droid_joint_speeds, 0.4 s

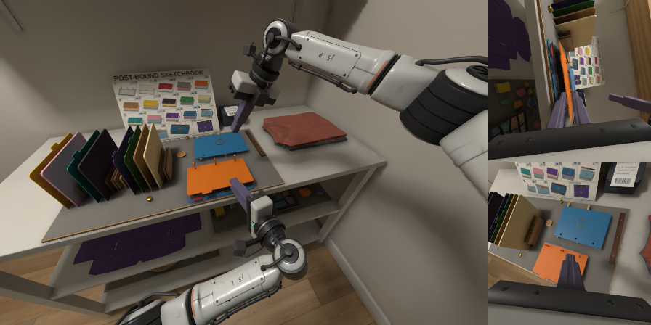R joints 102 15 -88 58 -74 76 -157, 625 -11 176, 20 40 -89, 37 -87 -31, 0. L joints 25 -9 -70 91 -64 -101 163, 497 -1 45, 90 41 -14, 13 3 99, 16. Torso joints 281. Base. Camera 154 -6 438, 75 -5 -66, -7 -100 0

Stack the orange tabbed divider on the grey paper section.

[0.00, 0.00, 0.00, 0.00, 0.00, 0.00, 0.00, 1.00, -0.06, 0.01, -0.06, 0.18, -0.08, -0.10, -0.13, 0.87, 0.000, 0.000, 0.000, 0.000]
